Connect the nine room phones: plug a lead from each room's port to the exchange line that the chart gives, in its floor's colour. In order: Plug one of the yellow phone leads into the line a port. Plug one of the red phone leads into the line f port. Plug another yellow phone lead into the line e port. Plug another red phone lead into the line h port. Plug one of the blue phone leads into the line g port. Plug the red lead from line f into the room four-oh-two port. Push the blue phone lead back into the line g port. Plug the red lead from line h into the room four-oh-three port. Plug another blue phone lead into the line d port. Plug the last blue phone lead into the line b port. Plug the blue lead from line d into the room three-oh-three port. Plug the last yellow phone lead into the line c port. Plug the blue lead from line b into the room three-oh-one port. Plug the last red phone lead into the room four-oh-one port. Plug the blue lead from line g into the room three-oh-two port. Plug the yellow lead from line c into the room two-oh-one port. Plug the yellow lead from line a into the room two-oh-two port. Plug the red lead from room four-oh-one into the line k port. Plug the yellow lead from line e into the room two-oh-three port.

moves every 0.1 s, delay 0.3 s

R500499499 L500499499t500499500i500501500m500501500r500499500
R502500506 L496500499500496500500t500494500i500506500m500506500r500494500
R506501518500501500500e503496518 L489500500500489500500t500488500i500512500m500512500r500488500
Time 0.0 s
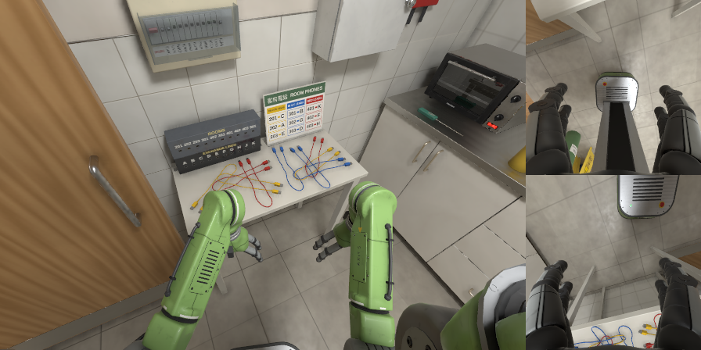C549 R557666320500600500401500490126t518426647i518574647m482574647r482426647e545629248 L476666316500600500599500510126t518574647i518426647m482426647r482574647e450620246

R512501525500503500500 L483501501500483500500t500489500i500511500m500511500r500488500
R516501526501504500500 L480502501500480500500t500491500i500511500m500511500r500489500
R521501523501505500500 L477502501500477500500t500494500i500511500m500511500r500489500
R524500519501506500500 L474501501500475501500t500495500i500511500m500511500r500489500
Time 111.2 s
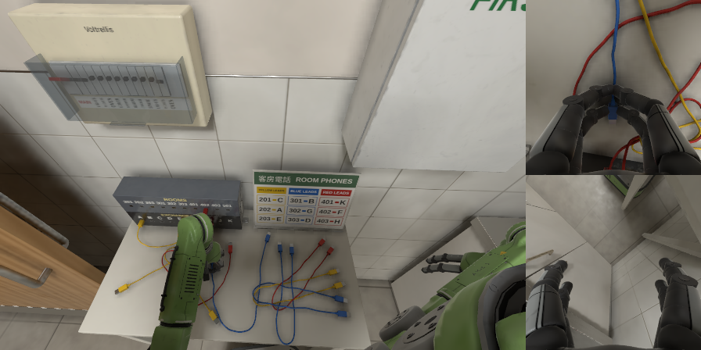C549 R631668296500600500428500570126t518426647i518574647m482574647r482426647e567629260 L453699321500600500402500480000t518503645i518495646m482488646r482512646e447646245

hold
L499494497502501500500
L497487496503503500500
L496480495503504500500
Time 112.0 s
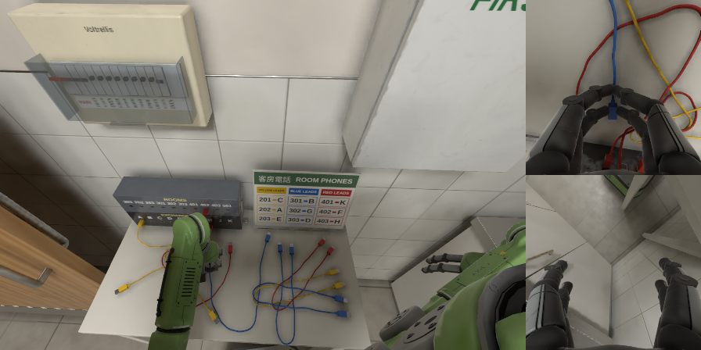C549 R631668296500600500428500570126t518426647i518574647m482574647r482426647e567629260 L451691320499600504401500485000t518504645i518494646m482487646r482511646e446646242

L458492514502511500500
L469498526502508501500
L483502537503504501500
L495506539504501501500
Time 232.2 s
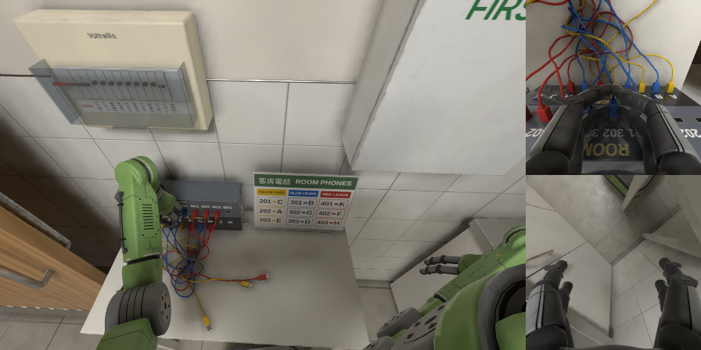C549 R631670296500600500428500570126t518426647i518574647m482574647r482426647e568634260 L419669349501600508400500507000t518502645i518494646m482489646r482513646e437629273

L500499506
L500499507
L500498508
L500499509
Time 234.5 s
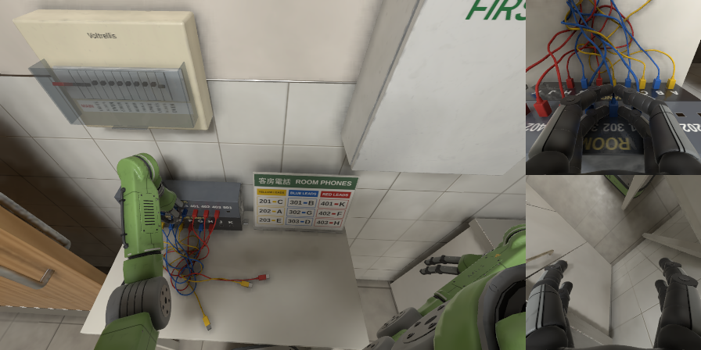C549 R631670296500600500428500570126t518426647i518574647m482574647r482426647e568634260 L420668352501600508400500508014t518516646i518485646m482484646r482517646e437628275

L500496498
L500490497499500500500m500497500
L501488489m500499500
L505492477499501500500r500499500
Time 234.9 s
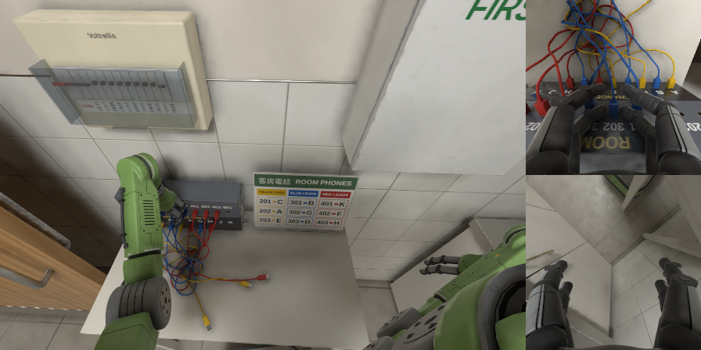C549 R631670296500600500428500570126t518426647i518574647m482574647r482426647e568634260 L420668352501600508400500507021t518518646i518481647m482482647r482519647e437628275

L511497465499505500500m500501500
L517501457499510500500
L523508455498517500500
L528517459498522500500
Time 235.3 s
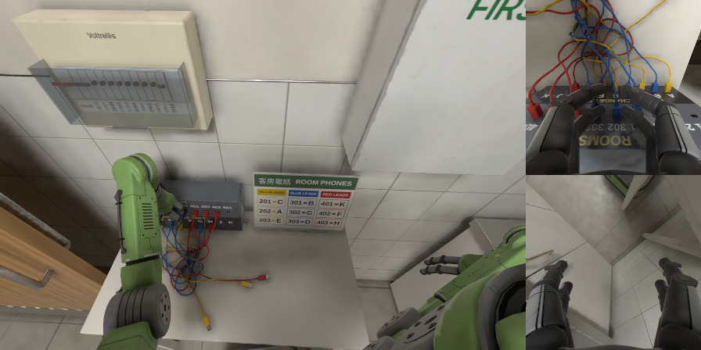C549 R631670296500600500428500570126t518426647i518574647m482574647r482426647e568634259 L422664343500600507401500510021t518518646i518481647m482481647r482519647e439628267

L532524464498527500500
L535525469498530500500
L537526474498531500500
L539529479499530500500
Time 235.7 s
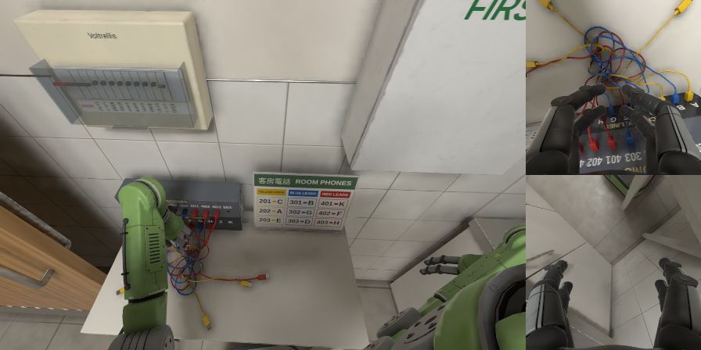C549 R631670296500600500428500570126t518426647i518574647m482574647r482426647e568634260 L434671326502600506409499540021t518518646i518481647m482481647r482518647e444632251

L540529483499530500500
L541528486499530500500
L544522489500529500500
L549513491500528500500
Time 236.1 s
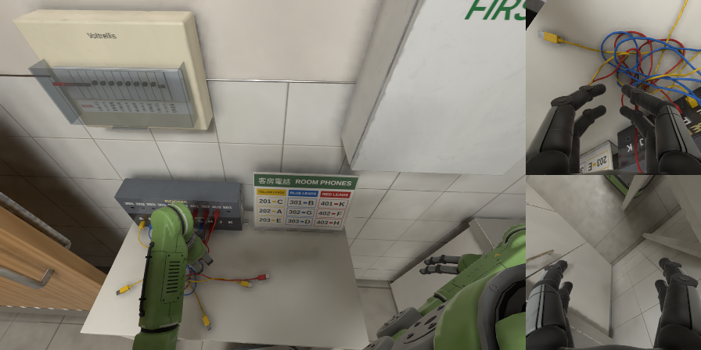C549 R631670296500600500428500570126t518426647i518574647m482574647r482426647e568634260 L453684316502600502441500580021t518518646i518481647m482481647r482518647e446636240

L551508493500525500500
L549507496500520500500
L543506498500513500500
L536503500500507500500
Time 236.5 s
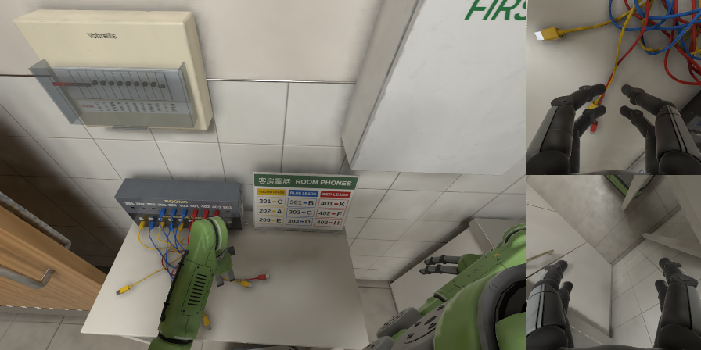C549 R631670296500600500428500570126t518426647i518574647m482574647r482426647e568634260 L471690313501600501473500596021t518518646i518481647m482481647r482518647e447638240

L528501500
L519499501
L510499501
hold
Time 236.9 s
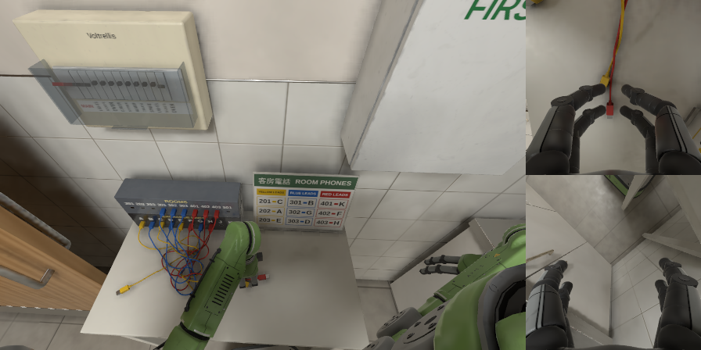C549 R631671296500600500428500570126t518426647i518574647m482574647r482426647e568634260 L488692312500600500486500599021t518518646i518481647m482481647r482518647e450638245

L500499499500500500500
hold
hold
hold
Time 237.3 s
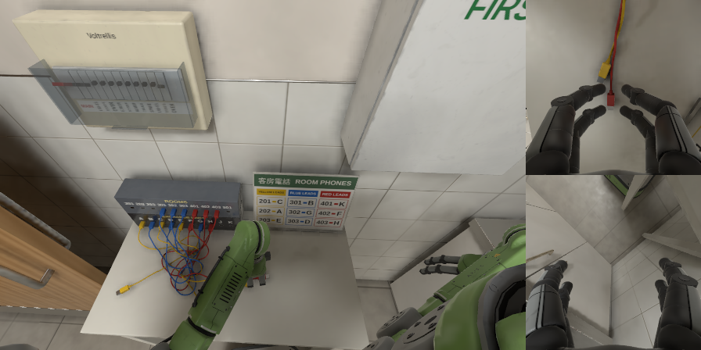C549 R630670296500600500428500570126t518426647i518574647m482574647r482426647e568634260 L490692313500600500485500599021t518518646i518481647m482481647r482518647e452638246

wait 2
L501501499499500506500
L503503500498500512500
L504505500498500514500
L504506500498500514500
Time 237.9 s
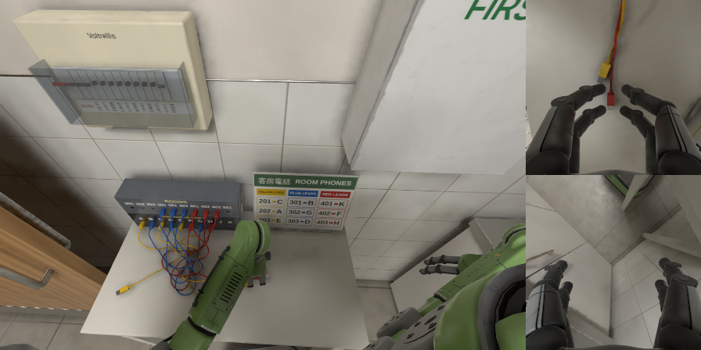C549 R631670296500600500428500570126t518426647i518574647m482574647r482426647e568634260 L491692313494600499485500599021t518518646i518481647m482481647r482518647e453638248

L504508499498500514500
L504509499498500513500
L502510499499500509500
L500510499
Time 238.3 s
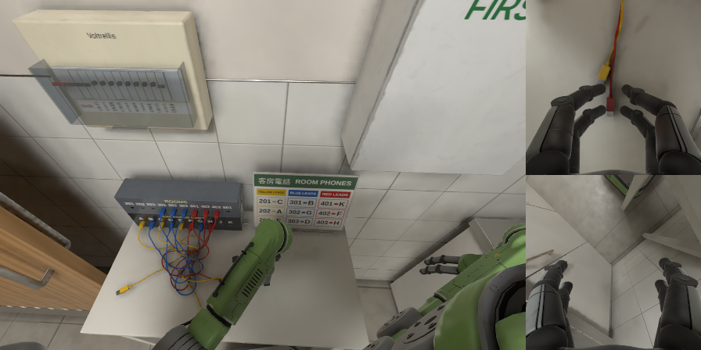C549 R630671296500600500428500570126t518426647i518574647m482574647r482426647e568634260 L492695313475597496485500599021t518518646i518481647m482481647r482518647e460635254

L499508499
L499505499t500498500i500503500m500503500r500497500
L499503499t500495500i500505500m500505500r500495500
Li500505500m500505500r500495500
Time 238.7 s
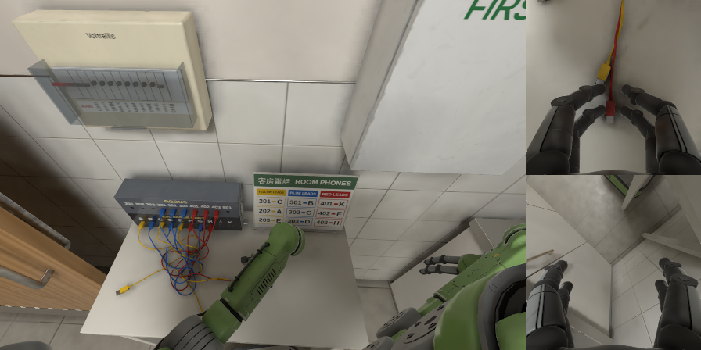C549 R630670296500600500428500570126t518426647i518574647m482574647r482426647e567634260 L492699313468594495486500599021t518518646i518481647m482481647r482518647e463635257

Lt500495500i500505500m500505500r500495500
Lt500495500i500505500m500501500r500497500
Lt500495500i500505500r500499500
Lt500495500i500505500r500500499
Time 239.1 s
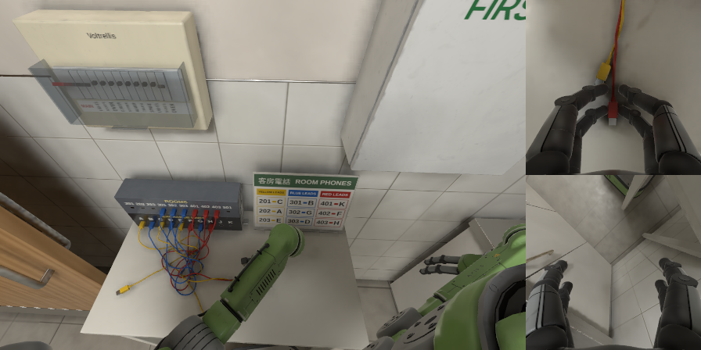C549 R630670296500600500428500570126t518426647i518574647m482574647r482426647e568634260 L492700313468595495485500599011t518513646i518486647m482485647r482514647e463636257

Lt500495500i500505500
Lt500498500i500503500m500502499r500498499
Lt500494497i500511495m500513495r500486495
Lt500484490i500525485m500528486r500471486
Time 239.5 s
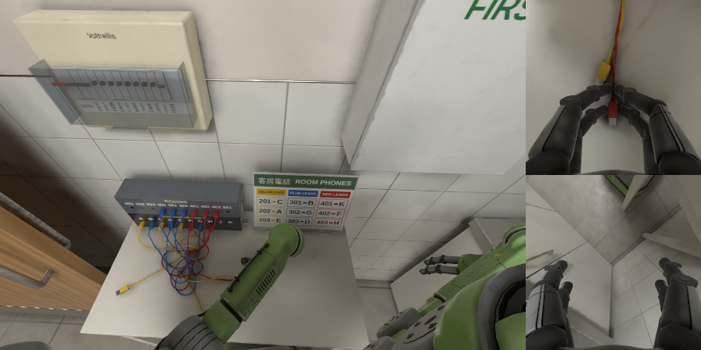C549 R630670296500600500428500570126t518426647i518574647m482574647r482426647e568634260 L492700313468595495485500599000t518507647i518492647m482485647r482514647e463636257

Lt500481488i500529481m500532482r500468482
Lt500488493i500519489m500523489r500477489
Lt500496497i500508495m500513495r500487495
Lt500502500i500500499m500505498r500495498
Lr500495498
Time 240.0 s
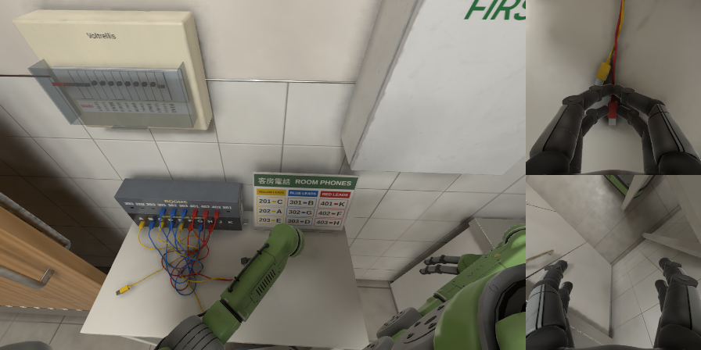C549 R630670296500600500428500570126t518426647i518574647m482574647r482426647e568634260 L492700313468595495485500599000t518505645i518495645m482487646r482512646e463636257

hold
Lm500506498
Lt500488493i500518490m500523489r500477489
Lt500477486i500532478m500537477r500463477
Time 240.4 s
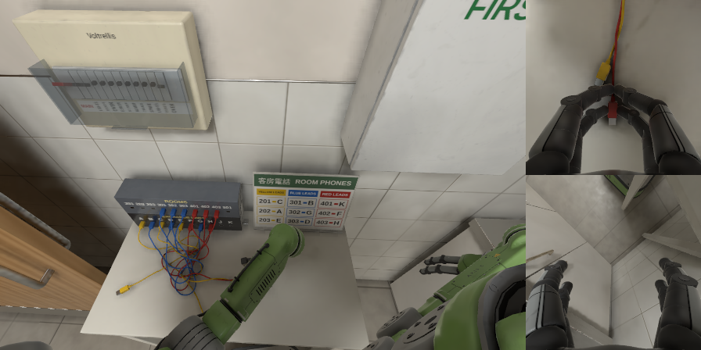C549 R630670296500600500428500570126t518426647i518574647m482574647r482426647e568634260 L492700313468595495486500599000t518507645i518494645m482486646r482513647e463636257

Lt500478486i500531478m500537477r500463476
Lt500485492i500522487m500529485r500471484
Lt500493495i500513493m500520491r500480490
Lt500500499i500503499m500510497r500490496
Lt500503501i500497502m500505499r500495499
Li500496501
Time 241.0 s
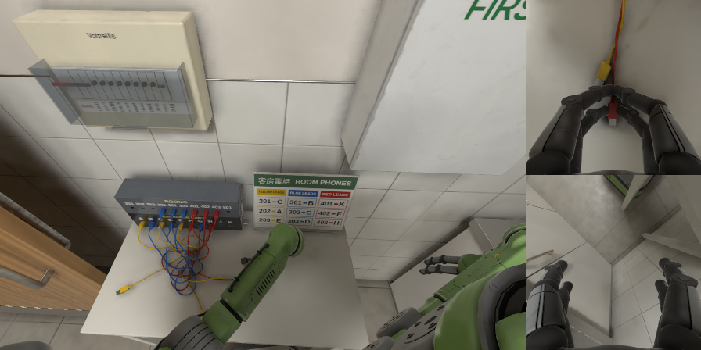C549 R630670296500600500428500570126t518426647i518574647m482574647r482426647e568634260 L492700313468595495486500599000t518506644i518495644m482487646r482512646e463636257

Lt500501500
Lt500493497i500510495m500517493r500483493
Lt500481489i500527483m500532482r500468481
Lt500474482i500536472m500543469r500457468
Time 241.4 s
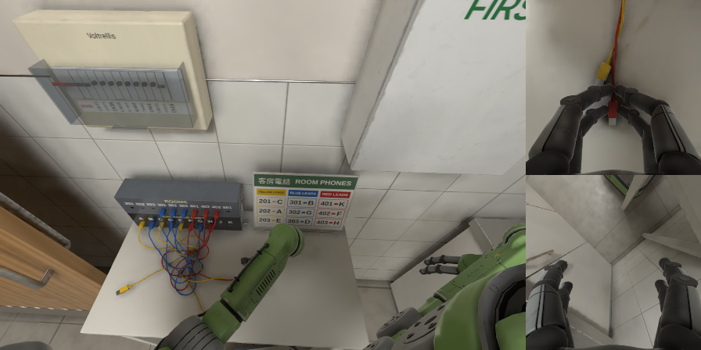C549 R630670296500600500428500570126t518426647i518574647m482574647r482426647e568634260 L492700313468595495486500599000t518509645i518492645m482486647r482513647e463636257

Lt500479487i500529479m500538476r500462475
Lt500486492i500520488m500530484r500471484
Lt500493496i500511494m500521490r500480490
Lt500500499i500502500m500511496r500489496
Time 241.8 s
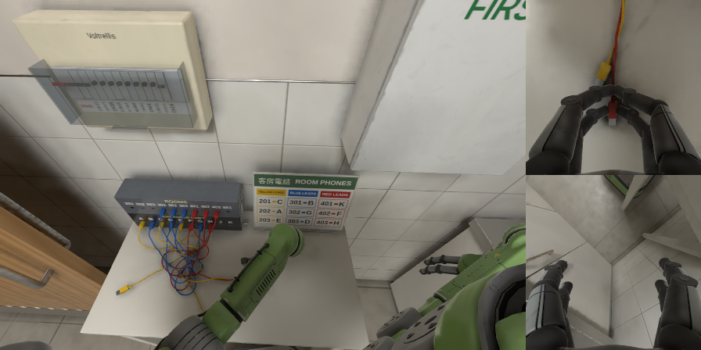C549 R630670296500600500428500570126t518426647i518574647m482574647r482426647e568634260 L492700313468595495485500599000t518506643i518496643m482487646r482511646e463636257

Lt500505501i500495502m500505498r500495498
Lr500495498
hold
Lt500489495i500514492m500522490r500478490
Lt500477488i500531480m500536479r500464478
Lt500474484i500535474m500543471r500457470
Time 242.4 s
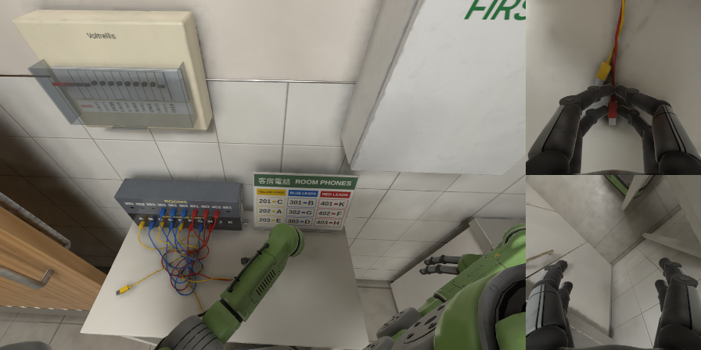C549 R630670296500600500428500570126t518426647i518574647m482574647r482426647e568634260 L492700313468595495485500599003t518510644i518492645m482486647r482513647e463636257

Lt500480488i500528480m500538476r500462475
Lt500487492i500520487m500530483r500470482
Lt500494496i500511494m500521490r500478490
Lt500501499i500502499m500512495r500488495
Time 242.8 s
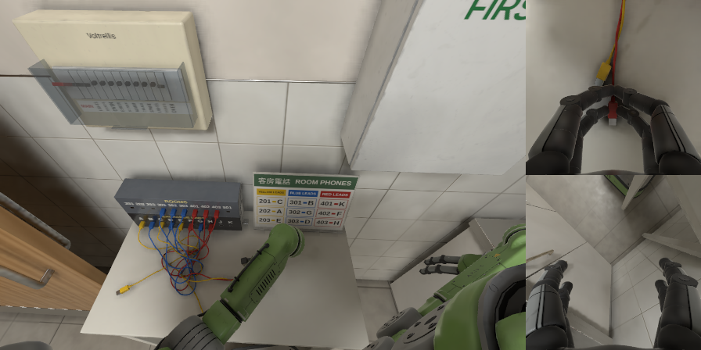C549 R630670296500600500428500570126t518426647i518574647m482574647r482426647e568634260 L492700313468595495485500599000t518505643i518495643m482487646r482512646e463636257

Lt500506502i500494503m500505499r500495499
Lr500495498
Li500496502
Lt500490496i500513494m500520491r500480491
Lt500478488i500530481m500535479r500465479
Lt500473483i500536472m500543469r500457469
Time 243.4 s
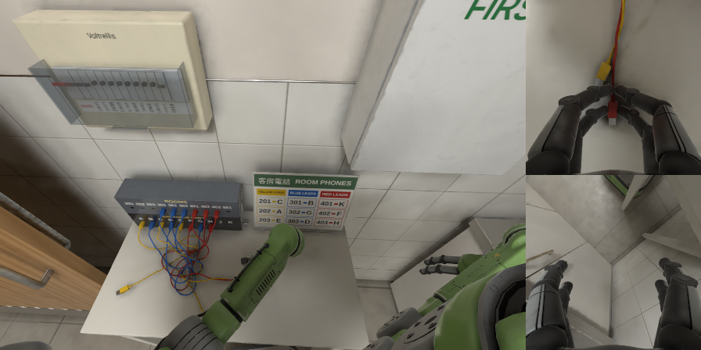C549 R630670296500600500428500570126t518426647i518574647m482574647r482426647e568634260 L492700313468595495486500599004t518511644i518491645m482486647r482513647e463636257

Lt500481489i500527481m500537477r500463476
Lt500488493i500519489m500529485r500472484
Lt500495497i500509495m500520491r500480491
Lt500502500i500500501m500510496r500490496
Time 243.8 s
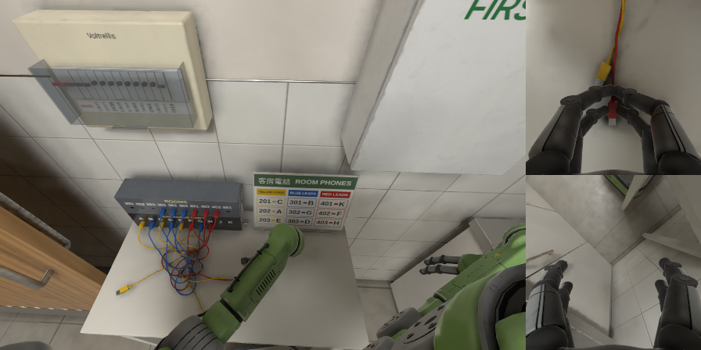C549 R630670296500600500428500570126t518426647i518574647m482574647r482426647e568634260 L492700313468595495485500599000t518505642i518496642m482487646r482511646e463636257

Lt500505502i500494503m500505499r500495499
Lm500505498r500495498
Lt500499500i500501499m500511496r500489496
Lt500485492i500521487m500528485r500472485
Lt500474484i500535474m500541473r500459472
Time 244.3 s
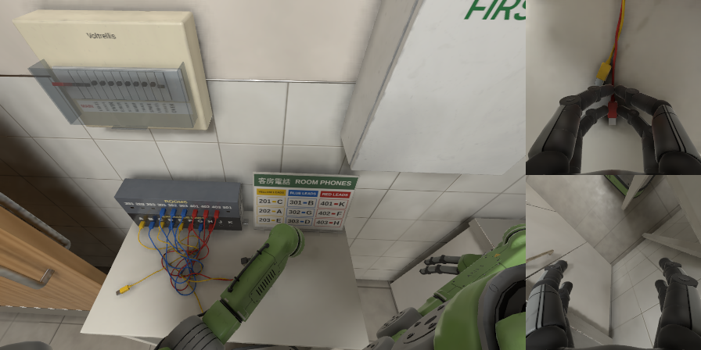C549 R630670296500600500428500570126t518426647i518574647m482574647r482426647e568634260 L492700313468595495486500599004t518511644i518491645m482486647r482513647e463636257

Lt500478486i500530478m500541473
Lt500485491i500522486m500533481r500467480
Lt500492495i500513493m500524488r500476487
Lt500499499i500504499m500515494r500485493
Lt500506502i500494503m500505498r500495498
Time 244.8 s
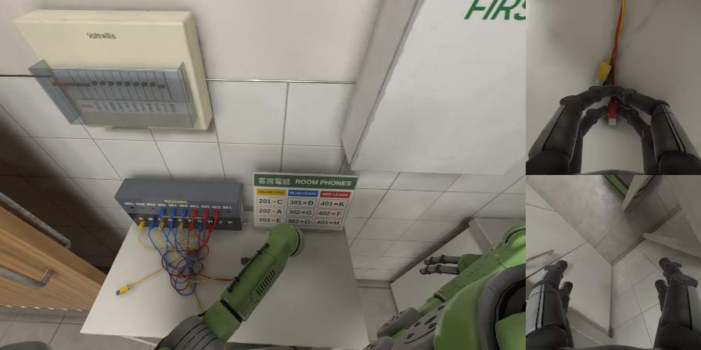C549 R630670296500600500428500570126t518426647i518574647m482574647r482426647e568634260 L492700313468595495485500599000t518506642i518496642m482487646r482512646e463636257

Li500493503r500495498
Li500495502m500505498
Lt500491496i500512494m500520492r500480491
Lt500478488i500530481m500535480r500465479
Lt500473483i500536473m500543470r500457469
